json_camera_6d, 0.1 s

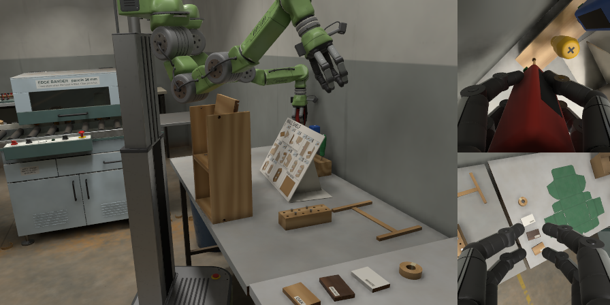R 277 -180 1003, 42 90 -7, -6 -5 -100, 21, tips 19 -19 147, 18 19 147, -18 19 147, -18 -18 147. L 368 -154 2008, 3 96 29, -44 28 -86, 21, tips 20 17 144, 18 -20 145, -18 -16 144, -18 16 144. Base. Camera 640, -4 -96 -28
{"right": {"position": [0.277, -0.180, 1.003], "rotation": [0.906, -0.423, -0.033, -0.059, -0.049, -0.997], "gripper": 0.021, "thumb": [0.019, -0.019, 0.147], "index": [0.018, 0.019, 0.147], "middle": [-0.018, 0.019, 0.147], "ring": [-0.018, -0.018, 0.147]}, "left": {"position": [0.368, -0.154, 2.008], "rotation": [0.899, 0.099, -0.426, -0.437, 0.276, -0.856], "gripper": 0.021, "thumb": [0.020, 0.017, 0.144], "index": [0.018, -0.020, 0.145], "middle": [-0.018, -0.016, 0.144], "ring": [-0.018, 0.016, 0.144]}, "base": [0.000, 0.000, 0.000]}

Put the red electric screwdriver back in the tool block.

{"right": {"position": [0.278, -0.180, 1.003], "rotation": [0.906, -0.423, -0.033, -0.059, -0.049, -0.997], "gripper": 0.021, "thumb": [0.019, -0.019, 0.147], "index": [0.018, 0.019, 0.147], "middle": [-0.018, 0.019, 0.147], "ring": [-0.018, -0.018, 0.147]}, "left": {"position": [0.369, -0.155, 2.008], "rotation": [0.899, 0.103, -0.425, -0.437, 0.274, -0.857], "gripper": 0.006, "thumb": [0.018, -0.016, 0.124], "index": [0.018, 0.028, 0.111], "middle": [-0.018, 0.028, 0.112], "ring": [-0.016, -0.028, 0.112]}, "base": [0.000, 0.000, 0.000]}
